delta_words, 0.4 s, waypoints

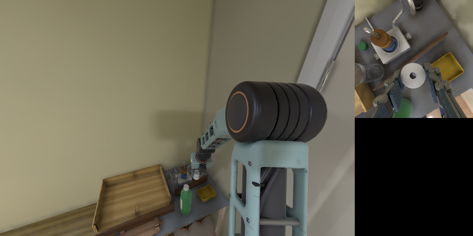R 114 566 519, -3 94 34, 100 1 6, 37. Base. Camera 740, 0 38 92, 100 0 0

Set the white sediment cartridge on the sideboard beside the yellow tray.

R right 29 down 79 near 82 tipnear 1 cw 3 close 8 B500500500
